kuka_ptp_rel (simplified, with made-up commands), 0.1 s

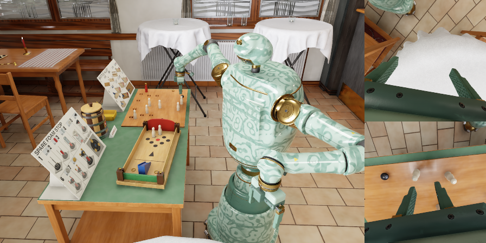R joints 61 118 -103 72 144 -64 -20, 64 -755 127, 1 0 -100, 39 92 1, 40. L joints 36 94 -34 125 122 -101 65, 336 422 199, 0 0 -100, 0 100 0, 110. Torso joints 340. Base. Camera 868 882 942, -38 -77 -51, -89 45 -2

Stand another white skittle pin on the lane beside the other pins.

R: PTP_REL {A1 2.85, A2 -1.00, A3 -2.87, A4 -2.28, A5 0.12, A6 0.11, A7 -0.74}
L: PTP_REL {A1 -0.02, A2 0.03, A3 -0.05, A4 -0.03, A5 -0.05, A6 0.10, A7 -0.09}
